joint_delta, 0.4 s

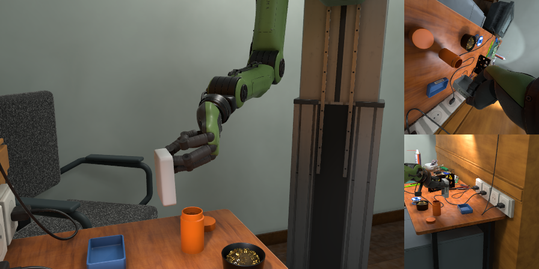R joints 1 2 85 -22 -93, 579 -219 159, 73 -61 -30, 52 79 -33, 0, tips 16 39 124, 24 58 126, 6 51 125, -10 43 56. Torso joints 861. Camera 1073 99 323, -88 -44 -20, -45 90 0

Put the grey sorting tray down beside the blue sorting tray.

R541529480413792500t499506498i500499500m500495497r500500500
